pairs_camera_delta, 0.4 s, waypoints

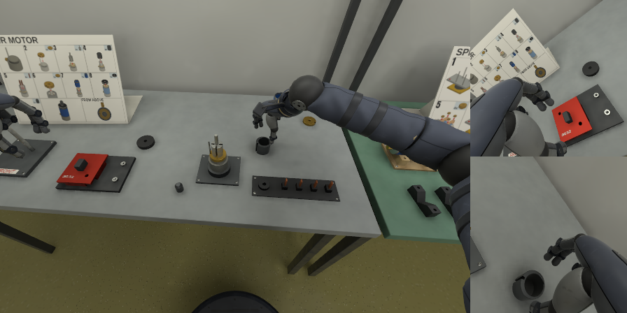R 94 -78 646, 0 65 76, -42 -69 59, 64, tips 15 7 124, 24 86 125, 6 86 125, -10 40 66, -21 39 59. L -433 -36 432, 1 64 76, 1 76 -64, 56, tips 15 -11 124, 24 -82 126, 7 -82 125, -10 -41 66, -21 -39 59. Base. Head 0 50. Camera 529, 0 -64 -76

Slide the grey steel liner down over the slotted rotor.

R: position x=+1 y=+30 z=+34 thumb thumb_x=+0 thumb_y=+0 thumb_z=+0 middle middle_x=+0 middle_y=+0 middle_z=+0 ring ring_x=+0 ring_y=+0 ring_z=+0 little little_x=+0 little_y=+0 little_z=+0 | L: position x=+0 y=+0 z=+0 thumb thumb_x=+0 thumb_y=+0 thumb_z=+0 index index_x=+0 index_y=+0 index_z=+0 middle middle_x=+0 middle_y=+0 middle_z=+0 ring ring_x=+0 ring_y=+0 ring_z=+0 little little_x=+0 little_y=+0 little_z=+0 | base forward=+0 left=+0 turn_left=+0.0
